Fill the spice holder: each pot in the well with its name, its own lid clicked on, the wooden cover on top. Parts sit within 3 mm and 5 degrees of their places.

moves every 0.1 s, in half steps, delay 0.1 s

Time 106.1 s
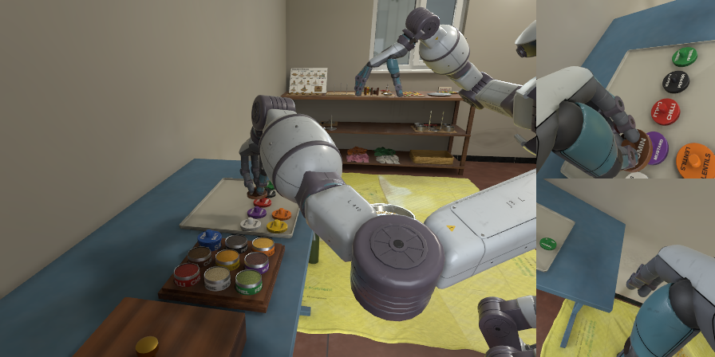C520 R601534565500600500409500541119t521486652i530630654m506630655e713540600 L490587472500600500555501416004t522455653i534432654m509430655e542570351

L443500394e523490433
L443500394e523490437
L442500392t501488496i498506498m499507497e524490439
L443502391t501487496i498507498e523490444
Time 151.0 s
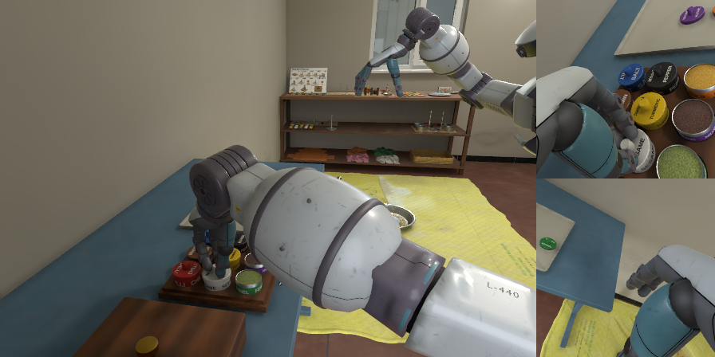C520 R601534565500600500409500541119t521486652i530630654m506630655e713540600 L472596396500600500554500416013t521459653i534426654m508425654e570562301

L503466508t501502500e496484501
L514462532m501498500e488490510
L527470559e483498518
L540484586t500501500
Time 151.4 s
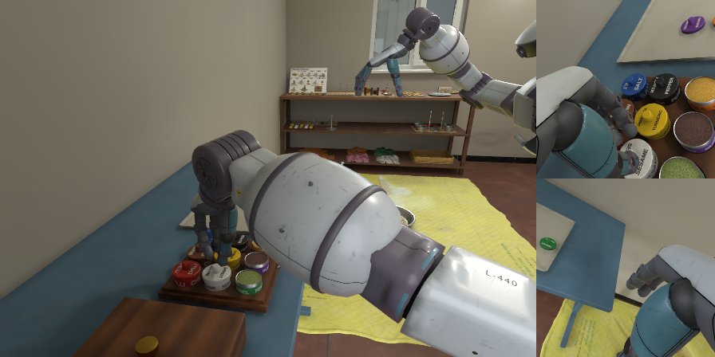C520 R601534565500600500409500541119t521486652i530630654m506630655e713540600 L474590399500600500554500416018t521461653i534423654m509423654e568560302

L545492598
L549500604t500501501
L549500604
L549500604e467516548
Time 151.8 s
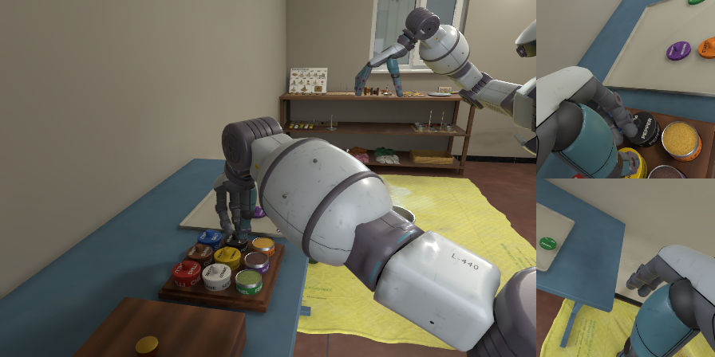C520 R601534565500600500409500541119t521486652i530630654m506630655e713540600 L483589419500600500554500416019t521462653i534423654m509422654e563563309

L548500607e466516551
L548500607e463514557
L548502607e463516565
L549500604
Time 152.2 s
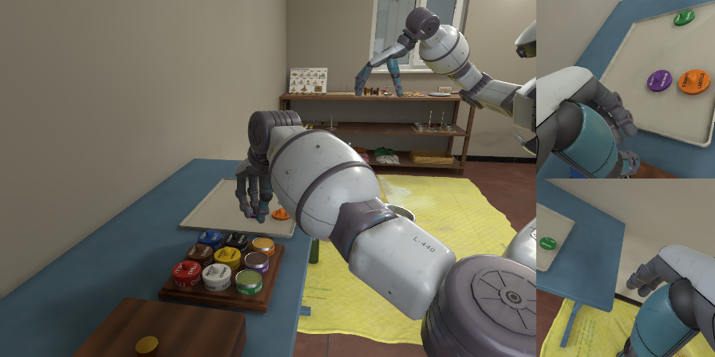C520 R601534565500600500409500541119t521486652i530630654m506630655e712540600 L492589441500600500554500416019t521462654i534423654m509422654e556567319

L549500604
L549504604
L546510604
L542520594e475516571
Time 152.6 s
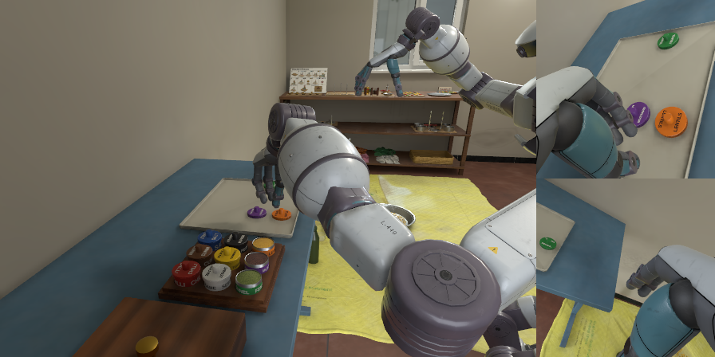C520 R601534565500600500409500541119t521486652i530630654m506630655e713540600 L502589462500600500554500416019t521462654i534423654m509422654e549570334

L538532580e483518559
L525536553e492518536
L513536527
L503522508
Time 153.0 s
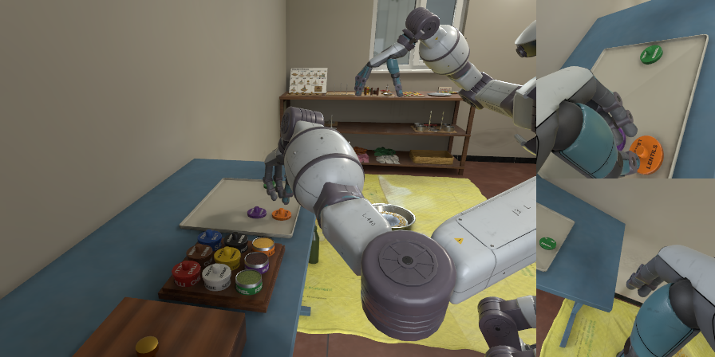C520 R601534565500600500409500541119t521486652i530630654m506630655e713540600 L508596477500600499554500416019t521462654i534423654m509422654e545574347

hold
hold
L502500499
L500504500
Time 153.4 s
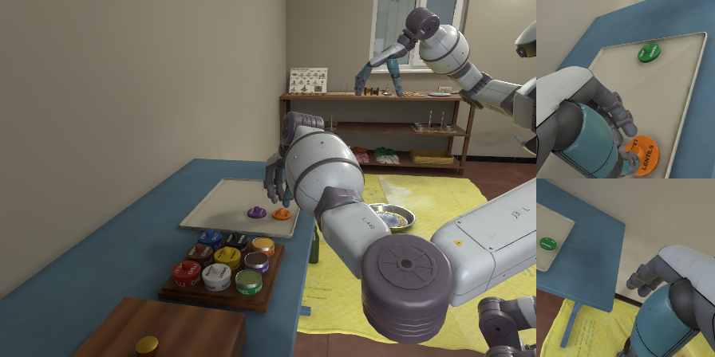C520 R601534565500600500409500541119t521486652i530630654m506630655e713540600 L509597477500600500554500416019t521462654i534423654m509422654e545576347

L500516500
L500528500
L500534500
L500532500
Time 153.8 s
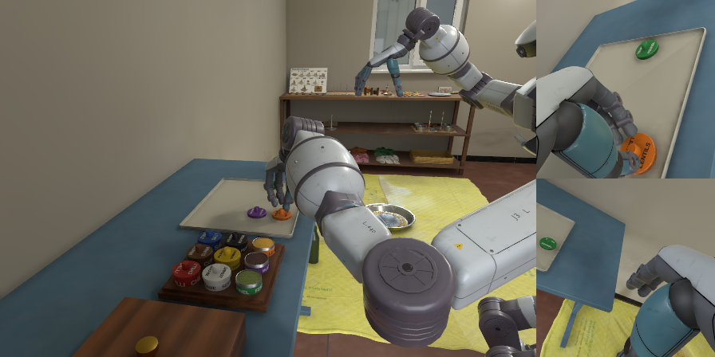C520 R601534565500600500409500541119t521486652i530630654m506630655e713540600 L509601477500600500554500416019t521462654i534423654m509422654e546577347

L500520500
hold
hold
Lt500497500i500501500m500502500
Lt500494500i500504500m500505500
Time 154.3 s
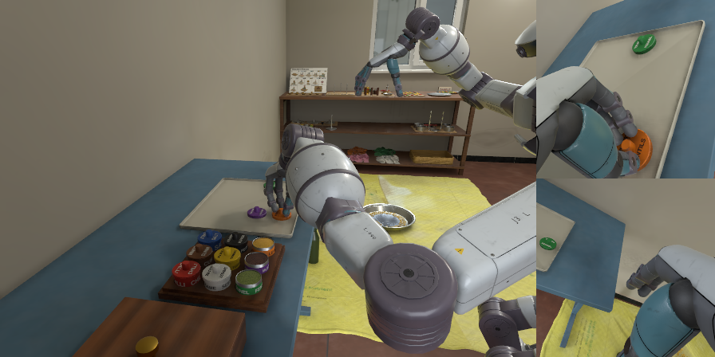C520 R601534565500600500409500541119t521486652i530630654m506630655e713540600 L509604477500600500554500416019t521462654i534423654m509422654e546579346

Lt500494500
Lt500494500i500505500m500505500
Lt500494500i500505500m500505500
Lt500500499i500505500m500501500
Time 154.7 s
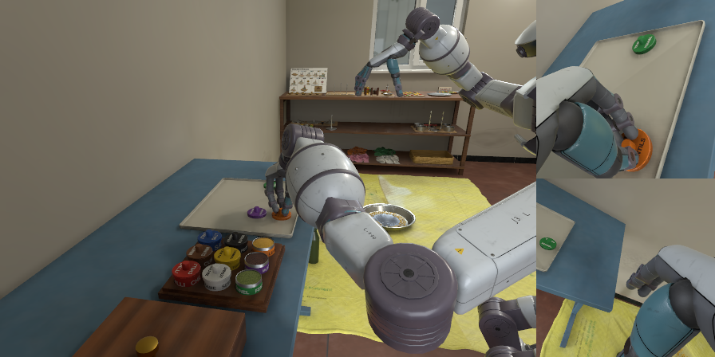C520 R601534565500600500409500541119t521486652i530630654m506630655e713540600 L509604477500600500554500416008t521456654i534427655m509427655e546579346

Lt500497499i499501500m500501499
Lt500492497i499502499m499503498
Lt501486496i499503498m499506497
Lm499505498
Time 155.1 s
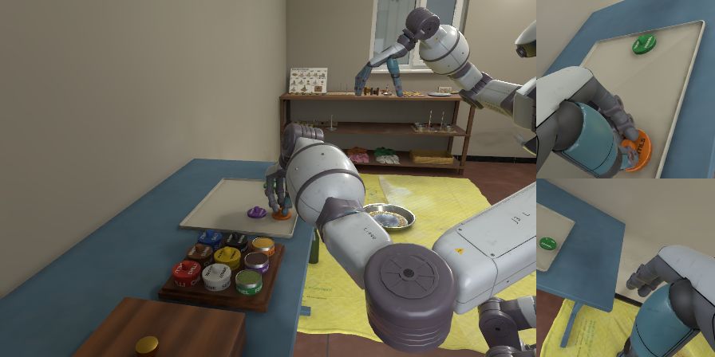C520 R601534565500600500409500541119t521486652i530630654m506630655e713540600 L509605477500600500554500416006t521455653i534429655m509428654e546579346

Lt501489497
Lt501491497i499505498m500505498
hold
hold
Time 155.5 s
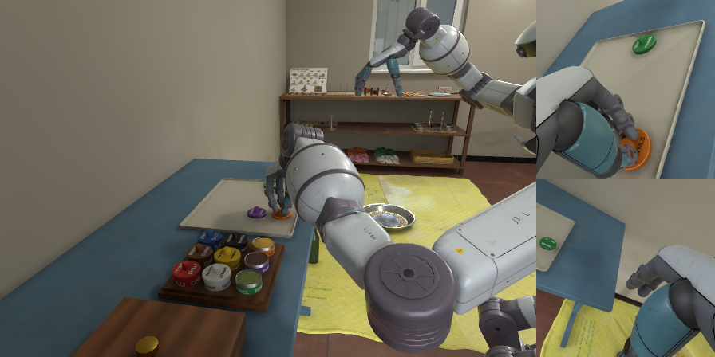C520 R601534565500600500409500541119t521486652i530630654m506630655e713540600 L509605477500600500554500416004t522453653i534428654m509429654e546579346

L499480498
L499458496
L495434477t501490497
L489426457
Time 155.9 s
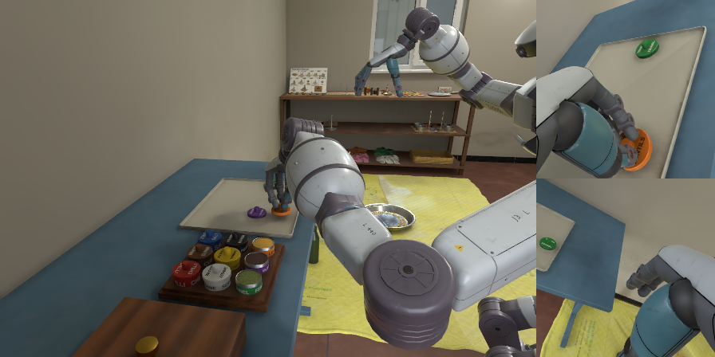C520 R601534565500600500409500541119t521486652i530630654m506630655e713540600 L509599477500600500554500416004t522454653i534429654m509429654e546577346

L480432425e509458444
L475452404e521462422
L471474390t501489497m500505498e534472409
L472490387t501488497i498506499m500506498e541480409
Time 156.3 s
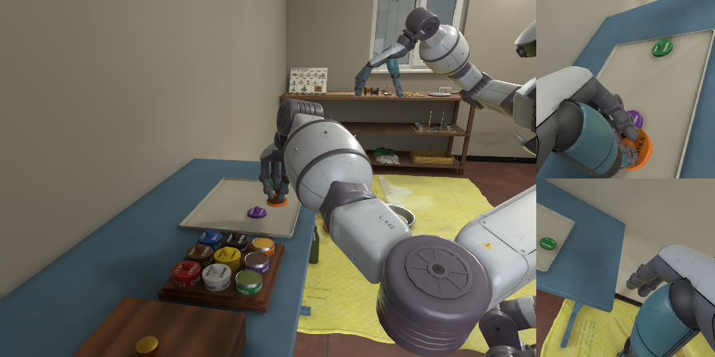C520 R601534565500600500409500541119t521486652i530630654m506630655e713540600 L505587461499600500554501416004t522453653i534428654m509429654e548570336

L471498385t501487496i498507498m500507497e545478411
L470500388t500491497i499505498m500505498
L472502394i499505498
L475506407
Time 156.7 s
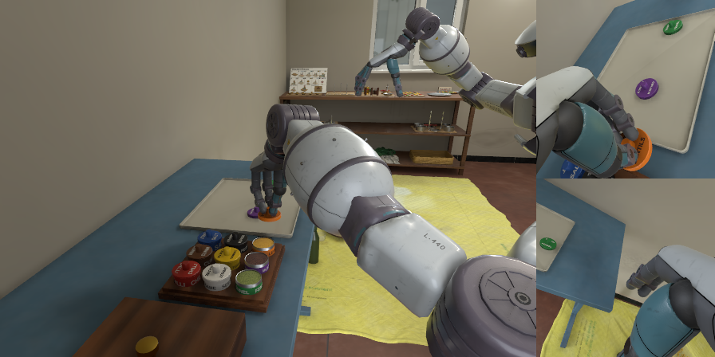C520 R601534565500600500409500541119t521486652i530630654m506630655e713540600 L500587441499600500554501416004t522453653i534429654m509429654e557566318

L482510428
L487510451
L495508477
L497504492
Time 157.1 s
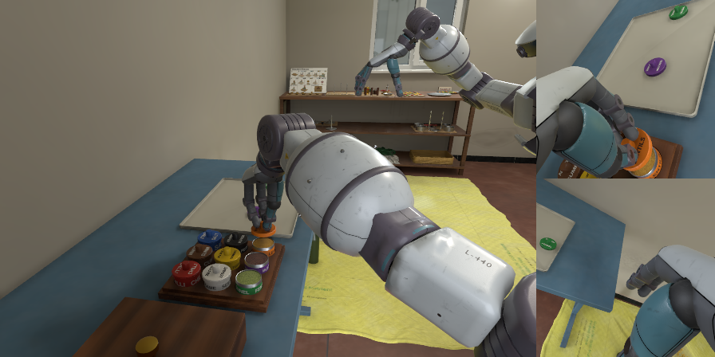C520 R601534565500600500409500541119t521486652i530630654m506630655e713540600 L496588424500600500554500416004t521454653i534428654m509429654e564563307

hold
hold
L499512498
L499524496
L501532497
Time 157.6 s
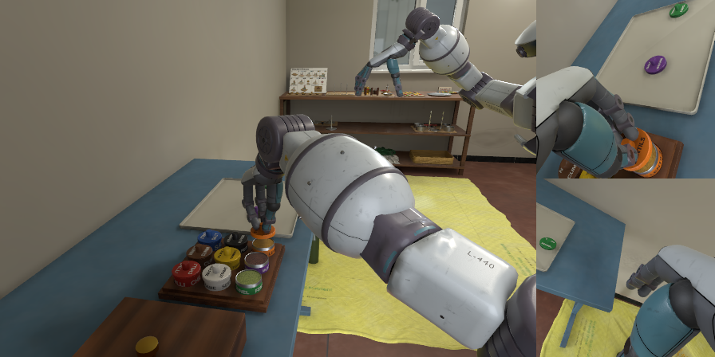C520 R601534565500600500409500541119t521486652i530630654m506630655e713540600 L496589424500600500554500416004t521454653i534428654m509429654e565563307

L500530500
L500528500
L500524500
L500526500
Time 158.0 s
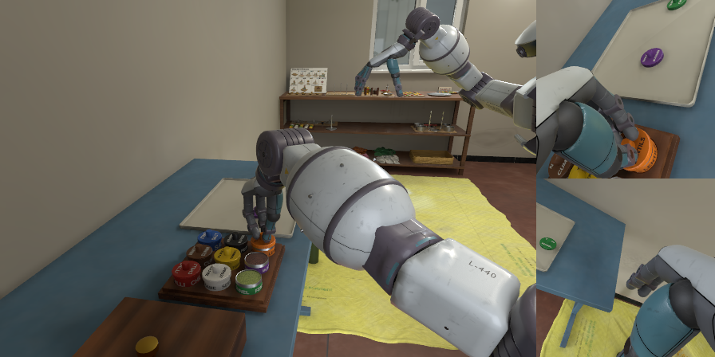C520 R601534565500600500409500541119t521486652i530630654m506630655e713540600 L496595424500600500554500416004t521454653i534428654m509429654e566565306

L502530499e504500495
L500540500t501489497i499506498m499505498
L499546498t501487496m499506498
L497548499t502486496
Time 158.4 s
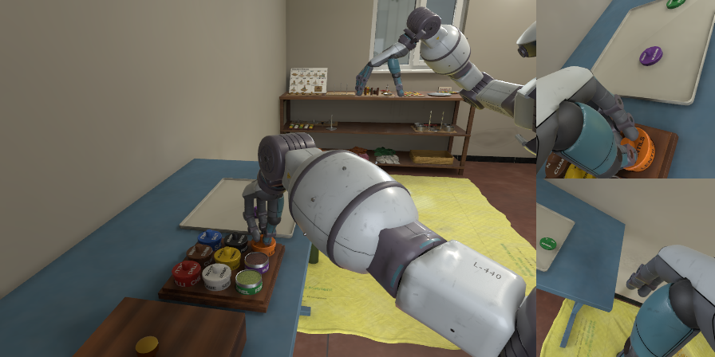C520 R602534565500600500409500541119t521486652i530630654m506630655e713540600 L496597424499600501554501416004t521453653i534429654m509429654e567565305

L497544499
L497526499
L497506499
L497494499
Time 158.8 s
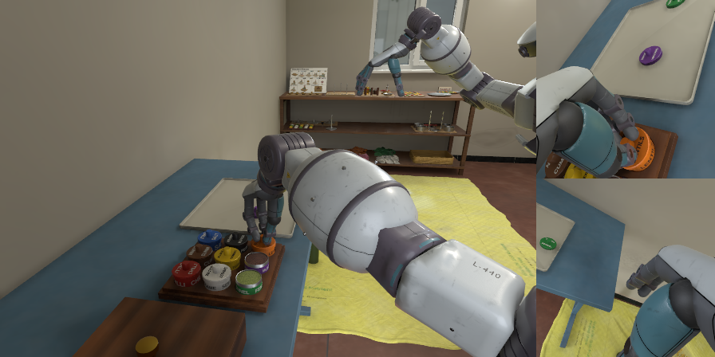C520 R602534565500600500409500541119t521486652i530630654m506630655e713540600 L496597424500600500554500416003t521452653i534428654m509429654e566565306

L500486500
L500486500
Lt501491497i499505499m500505498
hold
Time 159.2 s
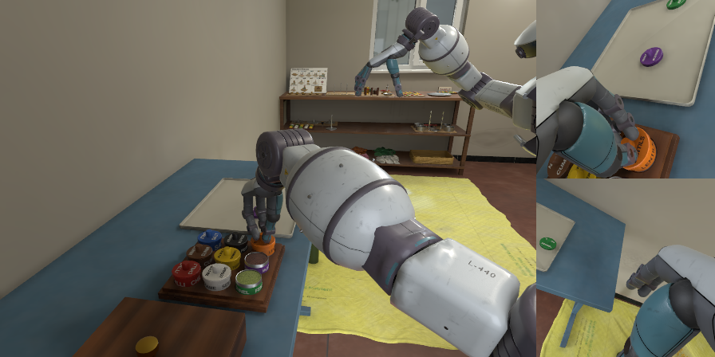C520 R601534565500600500409500541119t521486652i530630654m506630655e712540600 L496595424500600500554500416003t522452653i534428654m509429654e566564306

Lt500491497
hold
hold
L500506500
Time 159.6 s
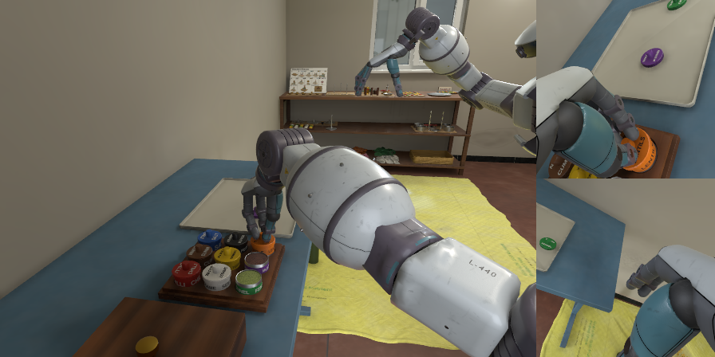C520 R601534565500600500409500541119t521486652i530630654m506630655e713540600 L495595424500600500554500416004t522453653i534428655m509429655e566564306

L500512500t500493498i499503499m500504499
Lt500498499i500501499m500501499
L500504500t500501500i500499500m500499500
hold
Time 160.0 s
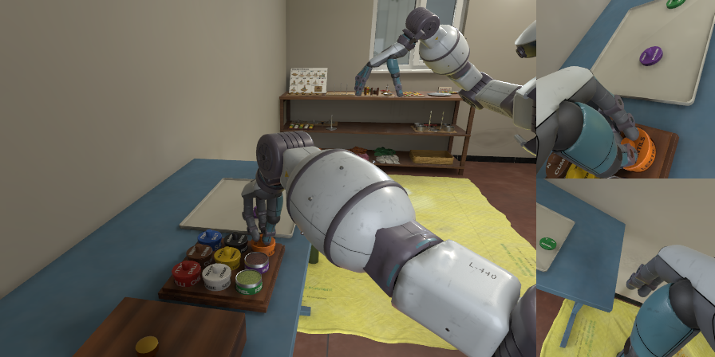C520 R601534565500600500409500541119t521486652i530630654m506630655e713540600 L495596424500600500554500416004t521453653i534428655m509429655e566565306

Lt500501500i500499500m500499500
Li500499500m500499500
Lt500503500i500496500m500496500
Lt500503500i500495500m500495500
Li500495500m500495500
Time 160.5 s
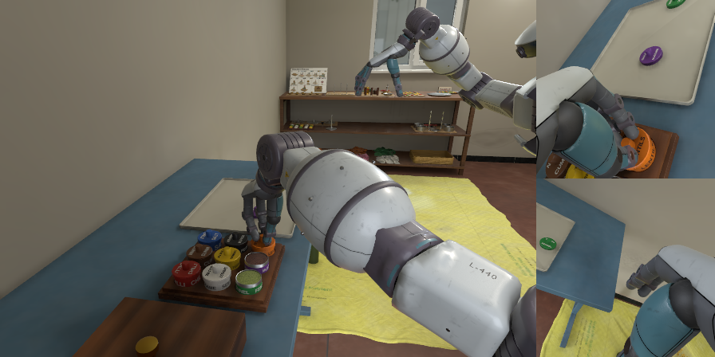C520 R601534565500600500409500541119t521486652i530630654m506630655e713540600 L495596424500600500554500416008t521455653i535426655m509427654e566565306

Lt500502500i500499500m500498500
L500496500t500503500i499501500
L501482502t500504500i499500500
L499466510i499500500
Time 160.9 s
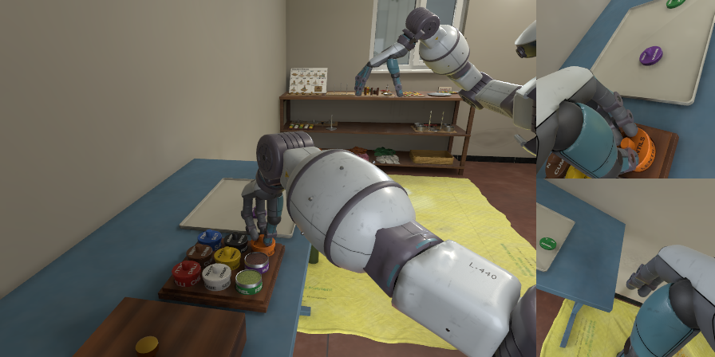C520 R601534565500600500409500541119t521486652i530630654m506630655e713540600 L496596424500600500554500416016t521459653i534422655m509422655e566565306

L497462540
L495470573e454508561
L492486601e444516582
L489494615500498500500e441520596
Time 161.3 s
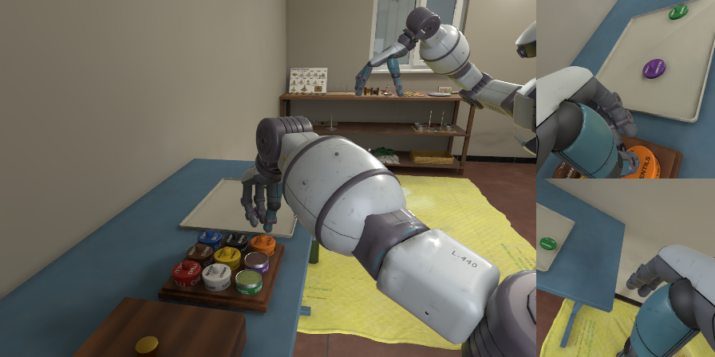C520 R601534565500600501409500541119t521486652i530630654m506630655e713540600 L495589431500600500554500416019t521462653i534422655m509422655e561565312

L491502621e444522604
L491500621e447518606
L491502621e453514607
L492508620e460514607
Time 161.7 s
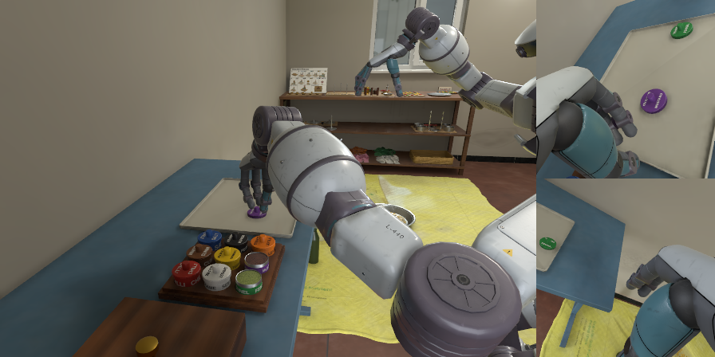C520 R601534565500600500409500541119t521486652i530630654m506630655e712540600 L493589451500600500555500416019t521462653i534422655m509422655e549569332

L491520611e470514596
L493532595
L496540563
L497538533
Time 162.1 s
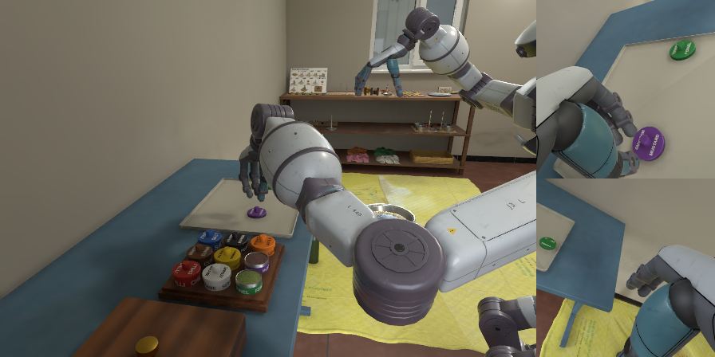C520 R601534565500600500409500541119t521486652i530630654m506630655e712540600 L491592477501600500555499416019t521462653i534422655m509422655e542572352

L498526508
L500510500
hold
hold
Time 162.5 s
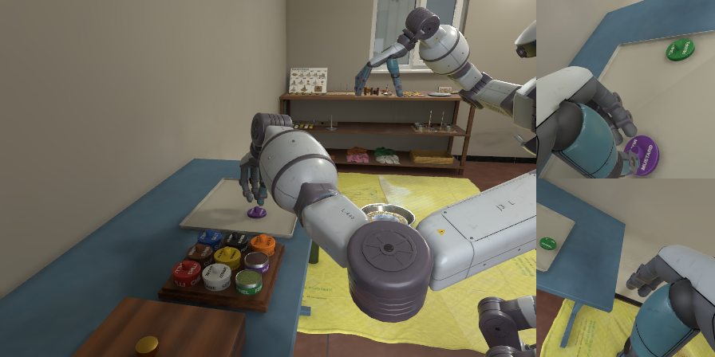C520 R601534565500600500409500541119t521486652i530630654m506630655e713540600 L490598481500600500555500416019t521462653i534422655m509422655e542575356

L500514500
L500528500
L500536500
L500532500
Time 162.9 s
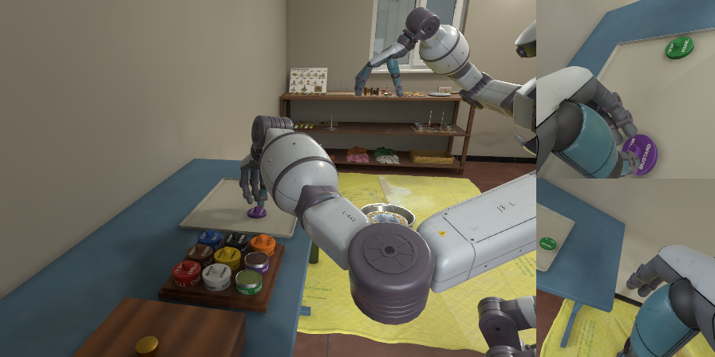C520 R601534565500600500409500541119t521486652i530630654m506630655e713540600 L491600481500600500555500416019t521462653i534422655m509422655e543576355

L500522500
hold
hold
Lt500498500i500502500m500502500
